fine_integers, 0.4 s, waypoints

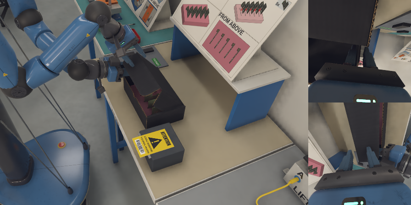R 508 -83 197, 51 14 -85, -82 -22 -53, 42. L 512 -29 104, 94 23 -24, -23 97 3, 24. Base. Camera 425 -867 794, 14 68 -72, 99 -15 4
50825,-8327,19666,-21120,16131,-4595,4227,51185,-2910,10362,-1940,18067,1940,2422,0,0,0

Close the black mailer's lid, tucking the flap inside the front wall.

50909,-8328,19600,-21109,16115,-4611,4222,48783,-3430,10989,-1957,18110,1877,2422,-42,-42,8
